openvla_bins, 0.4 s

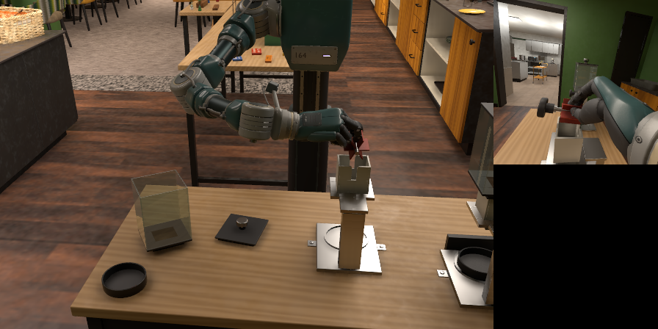R 232 -62 1113, 71 40 58, 71 -34 -62, 0, tips 12 41 123, 24 52 126, 7 55 125, -10 43 56, -22 42 50. Base. Camera 749, -2 -89 -45

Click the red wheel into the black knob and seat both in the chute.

128 130 129 134 127 129 0 128 128 128 128 128 128 128 128 128 128 128 128 128 128 128 128 128 128
